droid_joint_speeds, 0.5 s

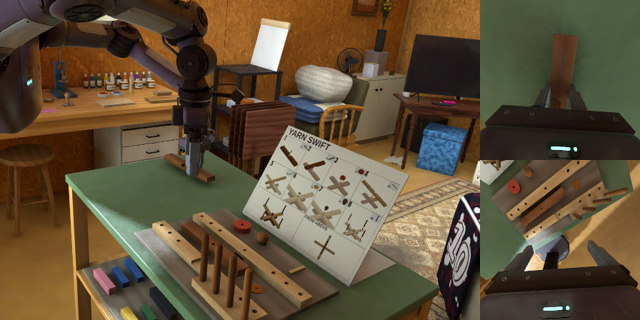R joints 124 33 -120 103 -74 25 156, 488 -157 293, 0 0 -100, 0 -100 0, 110. L joints 83 45 -120 60 -56 12 55, 547 412 29, 1 1 -100, -82 -57 -1, 35. Torso joints 838. Base. Camera 410 -1058 647, 19 91 -36, 98 -17 9

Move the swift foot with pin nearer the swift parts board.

[0.00, -0.01, 0.00, -0.01, 0.00, 0.01, 0.00, 0.00, 0.08, 0.28, 0.18, 0.91, -0.17, -0.44, 0.99, 1.00, -0.002, 0.000, 0.000, 0.000]
